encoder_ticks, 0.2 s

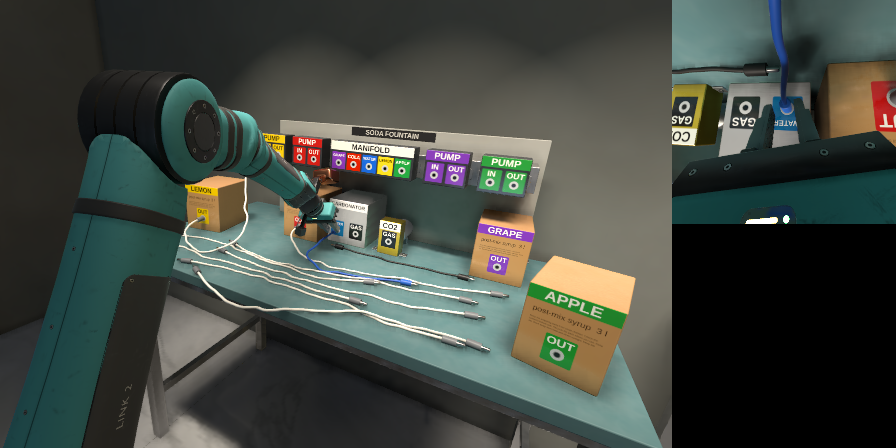R joints -5 22 91 -42 29 40, 1002 13 841, 68 -26 -68, 16 96 -21, 26. Base. Camera 8 -289 1198, 91 27 -31, 30 -95 6
1989,2300,3085,1573,2377,2499,26,0,0,2048

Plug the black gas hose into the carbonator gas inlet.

1988,2296,3096,1542,2362,2533,26,0,0,2048
